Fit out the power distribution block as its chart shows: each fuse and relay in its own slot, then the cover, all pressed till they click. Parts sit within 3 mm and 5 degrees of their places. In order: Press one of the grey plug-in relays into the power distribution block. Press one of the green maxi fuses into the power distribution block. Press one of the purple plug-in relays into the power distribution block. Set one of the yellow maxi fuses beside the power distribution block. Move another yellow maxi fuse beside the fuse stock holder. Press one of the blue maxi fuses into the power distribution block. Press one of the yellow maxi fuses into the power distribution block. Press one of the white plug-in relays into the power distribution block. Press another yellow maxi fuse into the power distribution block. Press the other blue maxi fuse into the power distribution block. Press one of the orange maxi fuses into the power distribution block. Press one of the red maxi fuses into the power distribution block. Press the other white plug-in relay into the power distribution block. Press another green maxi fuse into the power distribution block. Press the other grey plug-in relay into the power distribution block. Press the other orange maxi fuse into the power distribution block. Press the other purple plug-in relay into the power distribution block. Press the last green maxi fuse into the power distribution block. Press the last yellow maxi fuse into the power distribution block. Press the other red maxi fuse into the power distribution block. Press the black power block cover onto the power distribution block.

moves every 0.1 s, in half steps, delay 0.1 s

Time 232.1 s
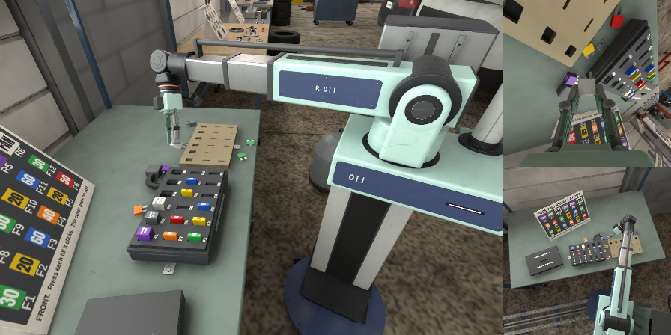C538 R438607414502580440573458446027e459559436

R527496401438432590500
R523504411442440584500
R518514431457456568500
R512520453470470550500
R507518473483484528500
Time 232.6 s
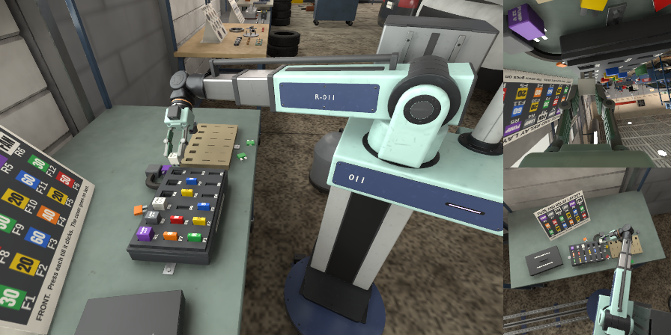C538 R442608397494552415599495489027e467574434

hold
hold
hold
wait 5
R500506500
R500510500
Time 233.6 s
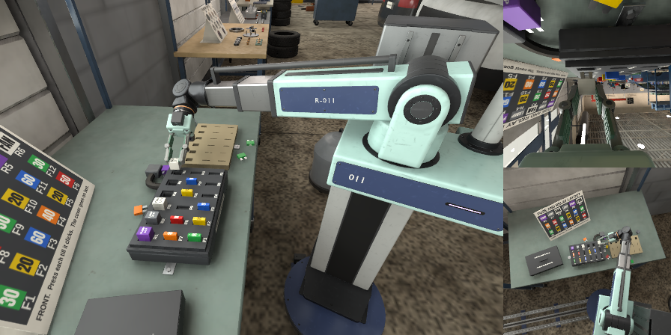C538 R443609396494549413600500493027e468577433

R500516500
R500520500
R500524500
R500526500
R499530498502500501500
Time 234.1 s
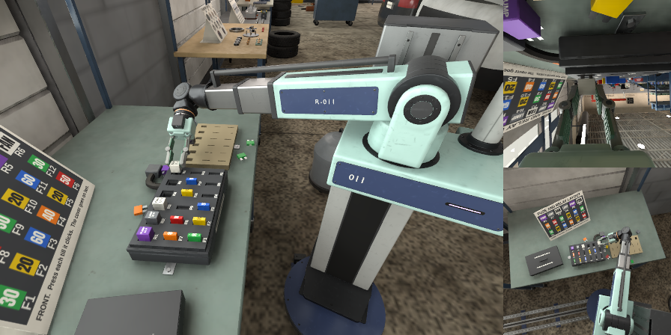C538 R443612395494548413600500493027e468580434

R499536498506500500500
R498536499
R497538497
hold
R498530499508500498500
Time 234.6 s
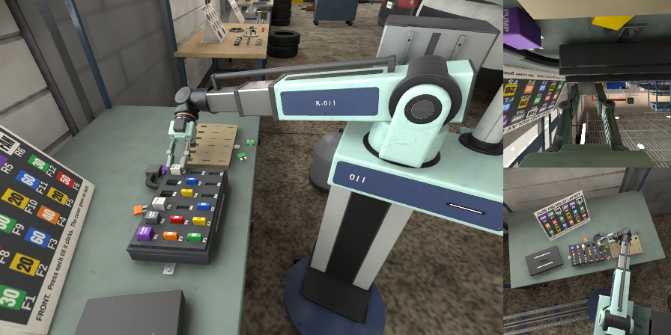C538 R443615395493548412600501492027e468582434

hold
hold
R498514499506500498500
R498502499503500497512
R498498501
hold
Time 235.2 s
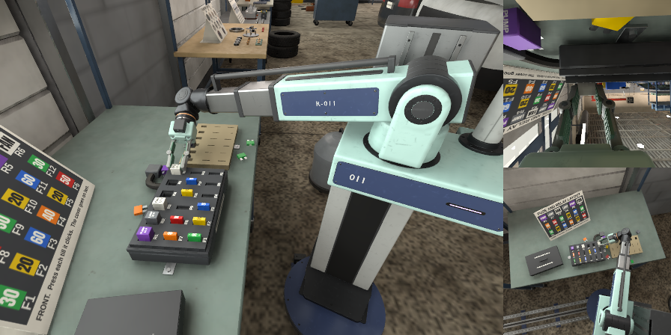C538 R443615395493548412600500492027e468582434

hold
R502494499
R502480499
R502464501
R514458515507500502500
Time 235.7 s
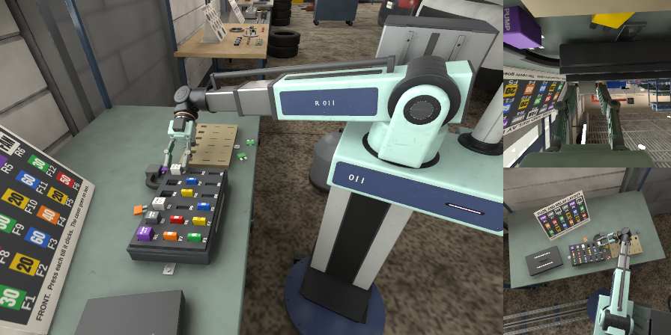C538 R443613396493549413600500492039e468579433

R530464533518502503500
R556478561532502504500
R582490585545504504500
R600500605555502505500
R609504615561500504500
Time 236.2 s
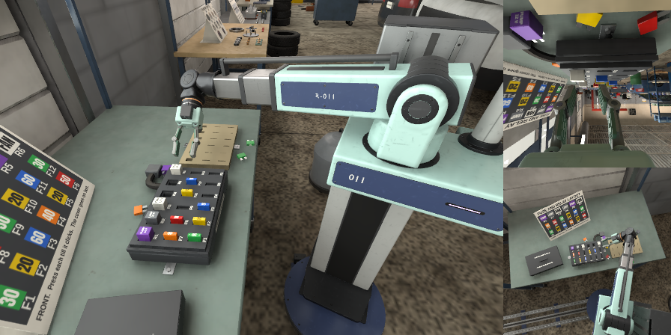C538 R452607406491564423600504491039e480566437

R614506620565498503500
R615508622566496500500
R617510623568494498500
R615512624567492494500
R615518622566490492500
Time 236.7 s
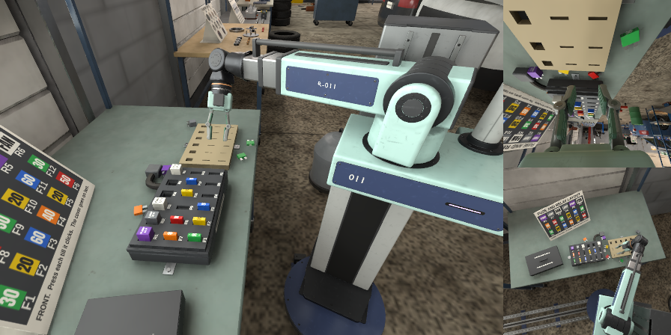C538 R475609430490590458600508496039e501555438

R609522617563490489500
R597534604557490488500
R577546584547490489500
R551554556531492491500
R527552530
